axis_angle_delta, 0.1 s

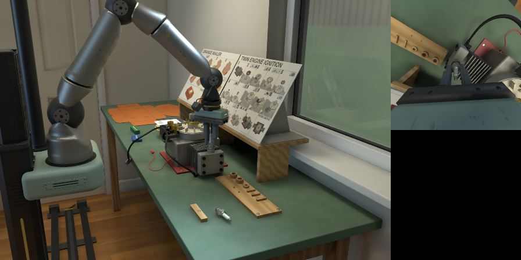R 511 -108 135, 0 0 -100, -62 79 0, 19. Base. Camera 42 -1212 539, 33 90 -29, 94 -35 0

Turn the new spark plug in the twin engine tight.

position: -0.1 0.0 0.0; rotation: 0.00 0.00 -1.00 27.5; gripper: 0.0
base: 0.0 0.0 0.0
